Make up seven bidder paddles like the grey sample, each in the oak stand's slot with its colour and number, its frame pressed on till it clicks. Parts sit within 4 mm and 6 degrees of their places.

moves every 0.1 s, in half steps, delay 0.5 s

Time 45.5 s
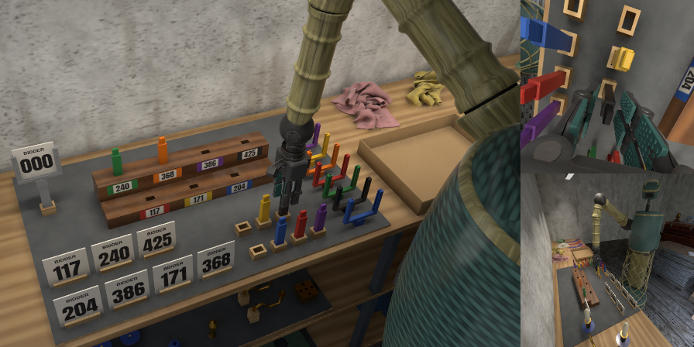C541 R536753518499600501454499589032e553577507

R499490498
R499472498
R500444500
R499418503
R491412518e569432497
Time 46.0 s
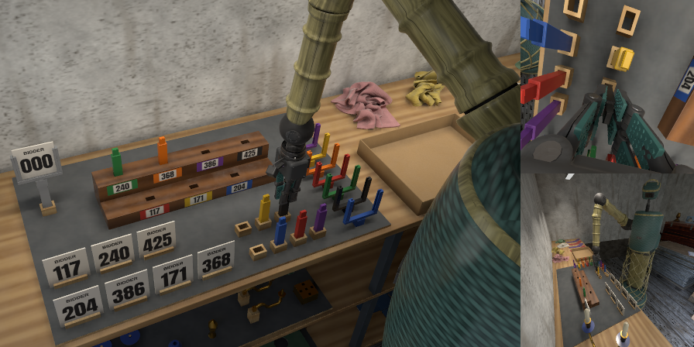C541 R536753518499600501454499589013e553576507

R479424541499500498500e572454513
R465448567e564482528
R454468586e550508541
R449480594e539524546
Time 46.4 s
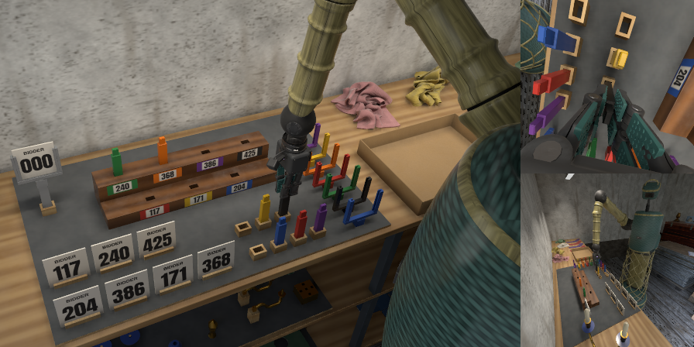C541 R536744518499600501454498589013e557571505

R449482594e528530542
R451482593e522532538
R449480594e516534534
R449484594e509540533
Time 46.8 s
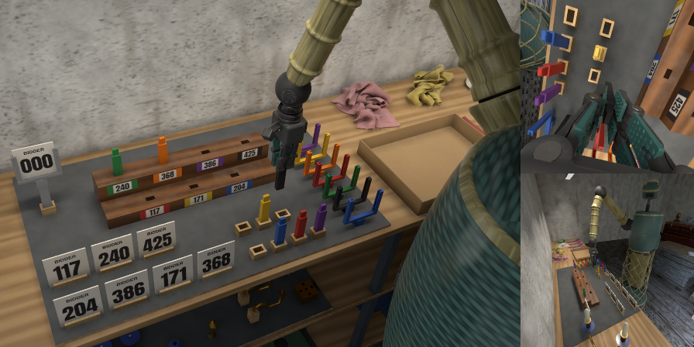C541 R531730529500600501454499589013e571561507

R449486594e502544532
R454492586e496546530
R461502573
R473512550
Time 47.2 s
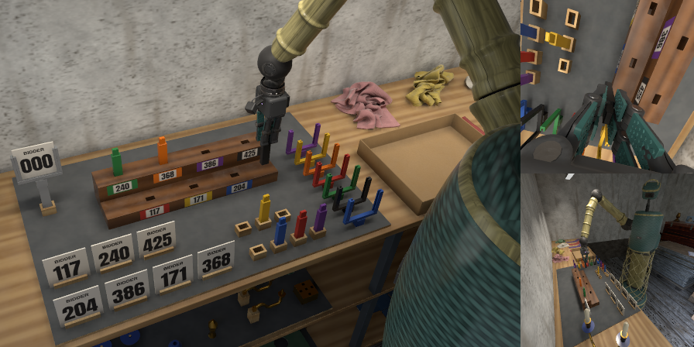C541 R520725550500600501454500589013e579567517

R486522522
R497520504
R501508497
hold
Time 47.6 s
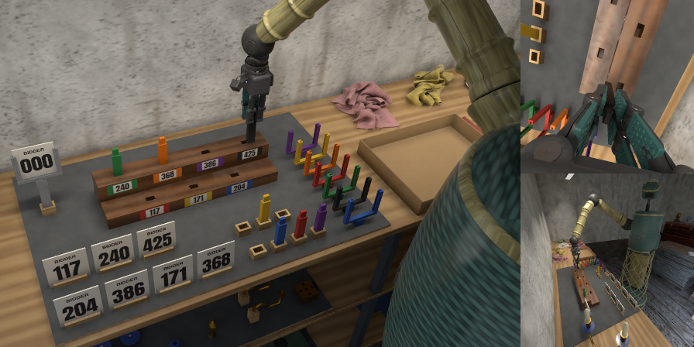C541 R510723570500600500454500589013e580577524

hold
hold
hold
hold
